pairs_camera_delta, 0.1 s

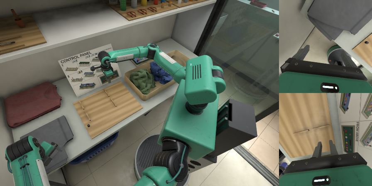R -241 -99 1046, -5 62 78, -55 -67 50, 26. L -425 327 641, -7 61 79, 40 -70 58, 110. Base. Camera 1752, 6 -62 -78

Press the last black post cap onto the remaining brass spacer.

R: position x=-23 y=+43 z=-30 rotation rx=-0.1 ry=-0.2 rz=+0.1
